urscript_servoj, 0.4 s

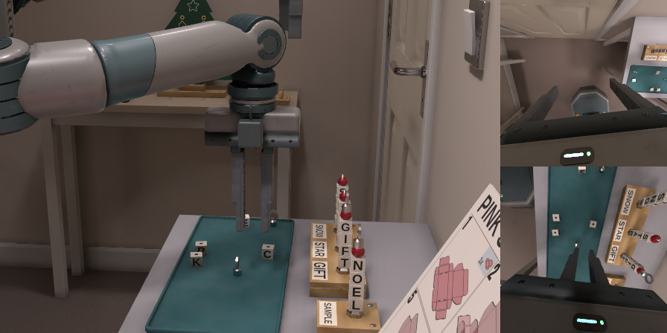R joints 67 66 -63 98 -99 96 129, 573 -489 90, 1 -1 -100, 98 -18 1, 24. L joints 109 7 -94 63 108 -97 57, 691 -3 314, 0 0 -100, 0 -100 0, 128. Torso joints 650. Camera 485 -1440 468, 8 95 -29, 100 -9 0
servoj([1.1624, 1.1561, -1.1039, 1.7112, -1.7306, 1.6768, 2.2590]) # right
rq_move(208) # right
servoj([1.9036, 0.1224, -1.6394, 1.1022, 1.8776, -1.6942, 0.9891]) # left
rq_move(0) # left
set_torso([0.650])

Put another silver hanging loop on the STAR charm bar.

servoj([1.0892, 1.1922, -1.1155, 1.7777, -1.7420, 1.6060, 2.2985]) # right
